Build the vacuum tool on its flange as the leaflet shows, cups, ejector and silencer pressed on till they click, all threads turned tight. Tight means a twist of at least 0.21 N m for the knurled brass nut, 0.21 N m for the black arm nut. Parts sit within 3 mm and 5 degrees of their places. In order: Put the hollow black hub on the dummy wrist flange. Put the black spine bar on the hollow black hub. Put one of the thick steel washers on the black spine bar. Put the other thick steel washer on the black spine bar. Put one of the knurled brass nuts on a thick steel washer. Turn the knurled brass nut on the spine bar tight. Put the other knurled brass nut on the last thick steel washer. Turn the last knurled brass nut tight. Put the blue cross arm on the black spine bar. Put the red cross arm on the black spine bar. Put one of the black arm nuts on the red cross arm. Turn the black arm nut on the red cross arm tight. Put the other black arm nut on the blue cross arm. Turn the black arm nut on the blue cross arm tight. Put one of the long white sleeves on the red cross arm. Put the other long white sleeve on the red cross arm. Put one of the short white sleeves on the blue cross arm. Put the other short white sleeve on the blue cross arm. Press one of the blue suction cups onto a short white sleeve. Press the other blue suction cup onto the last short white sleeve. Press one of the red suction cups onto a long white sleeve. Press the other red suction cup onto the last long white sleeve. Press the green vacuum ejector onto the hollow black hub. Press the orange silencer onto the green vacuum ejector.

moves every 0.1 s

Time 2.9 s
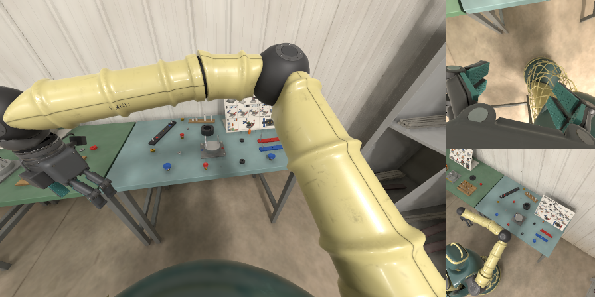C540 R411587301500600501597500474112e528523329 E515540

hold
R500498500
R500494500e500495500
R500489500e500489500
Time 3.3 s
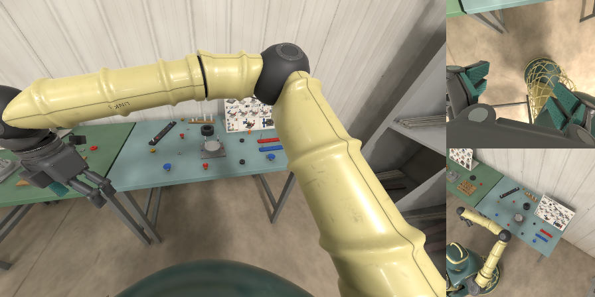C540 R411586301500600501597500474112e528523328 E515540

R500485500e500484500
R500481500e500481500
R500476500e500478500
R500473500e500476499
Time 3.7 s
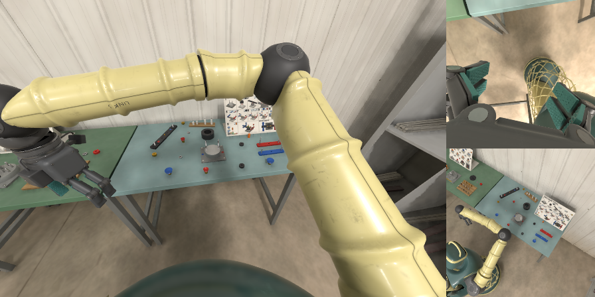C540 R411586301500600501597500474112e528524328 E515540

R500476499e500478499
R500479500e500480500
R500480500e500480500
R500481500e500480500
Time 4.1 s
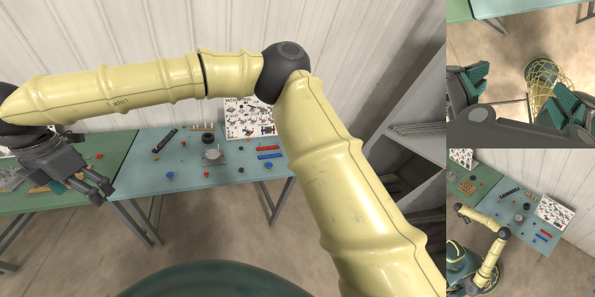C540 R411585301500600501597500474112e528523328 E515540

R500480499e500480500
R500480500e500480500
R500481500e500480500
R500480500e500480500
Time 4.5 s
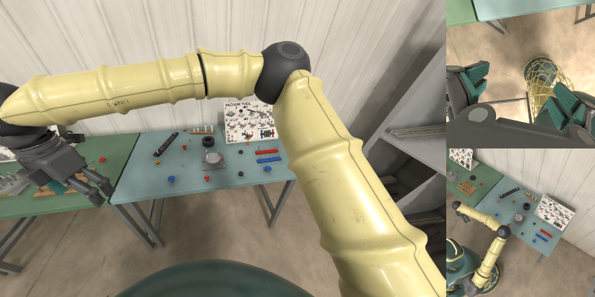C540 R411585301500600501597500474112e528523328 E515540

R500480500e500480500
R500481500e500480500
R500480500e500480500
R500479500e500480500
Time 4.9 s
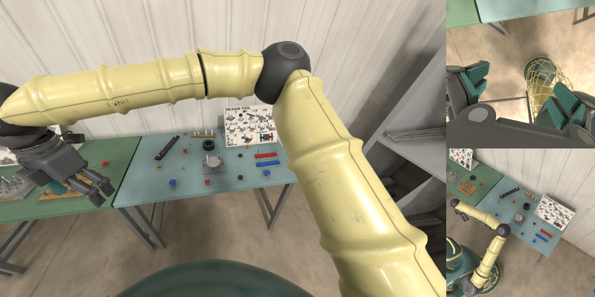C540 R411585301500600501597500474112e528523328 E515540

R500480500e500480500
R500481500e500481501
R500479500e500479500
R500479499e500479500
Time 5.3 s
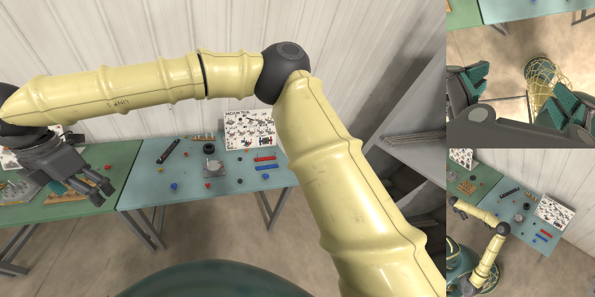C540 R411585301500600501597500474112e528523328 E515540

R500480499e500479500
R500480500e500479500
R500481500e500480500
R500485500e500482501
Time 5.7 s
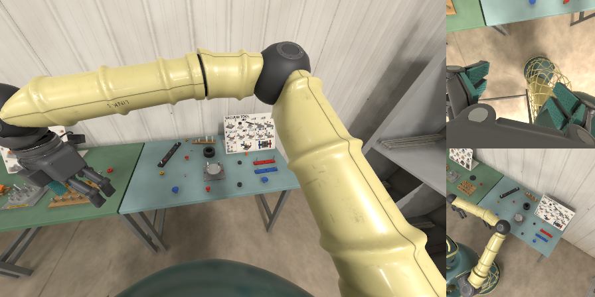C540 R411586301500600501597500474112e528523328 E515540

R500490500e500487501
hold
hold
hold
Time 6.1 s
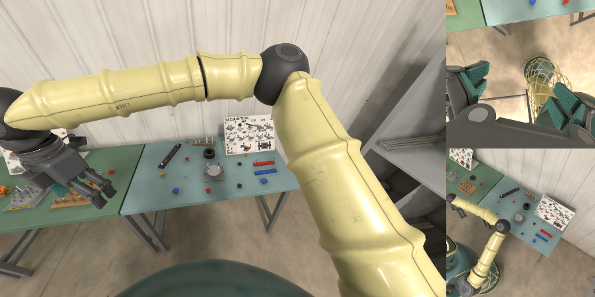C540 R411587301500600501597500474112e528523329 E515540

hold
hold
hold
B503500505
B508500515
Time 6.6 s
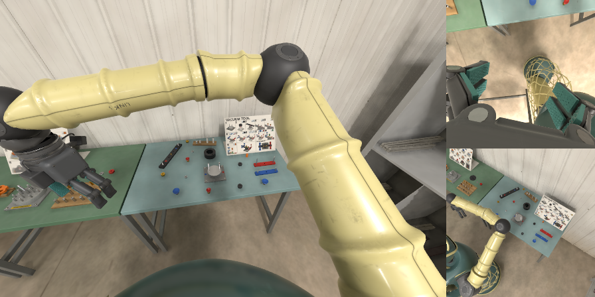C540 R411587302500600501597500474112e528523329 E515540

B514500527
B520501538
R499500501 B526501548
B531502555
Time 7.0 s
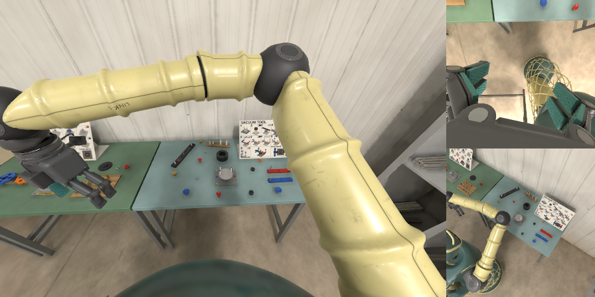C540 R411587301500600501597500474112e528522329 E515540

B535502563
R499500500 B539502570
B541503575
R499500500 B542503579
